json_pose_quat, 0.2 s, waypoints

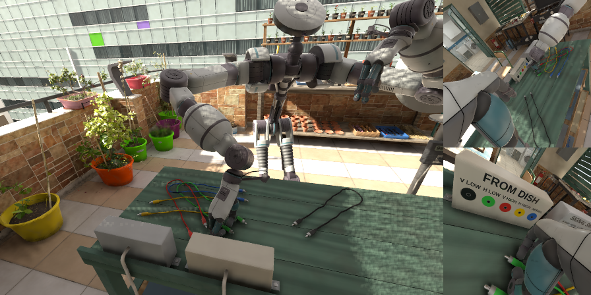R 759 -446 0, -2 1 -100, 70 -71 -2, 7, tips 24 38 133, 27 78 135, 8 54 93. L 588 73 392, 0 1 -100, -58 82 1, 119, tips 22 14 152, 30 -130 154, 6 -130 154. Base. Camera 1233 -474 568, -88 6 -47, 9 100 -4
{"right": {"position": [0.759, -0.446, 0.000], "rotation": [0.008, -0.925, -0.379, 0.007], "gripper": 0.007, "thumb": [0.024, 0.038, 0.133], "index": [0.027, 0.078, 0.135], "middle": [0.008, 0.054, 0.093]}, "left": {"position": [0.588, 0.073, 0.392], "rotation": [0.001, 0.302, -0.953, -0.005], "gripper": 0.119, "thumb": [0.022, 0.014, 0.152], "index": [0.030, -0.130, 0.154], "middle": [0.006, -0.130, 0.154]}, "base": [0.000, 0.000, 0.000]}

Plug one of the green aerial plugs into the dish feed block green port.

{"right": {"position": [0.759, -0.446, -0.001], "rotation": [0.008, -0.925, -0.379, 0.008], "gripper": 0.004, "thumb": [0.024, 0.039, 0.133], "index": [0.027, 0.073, 0.135]}}
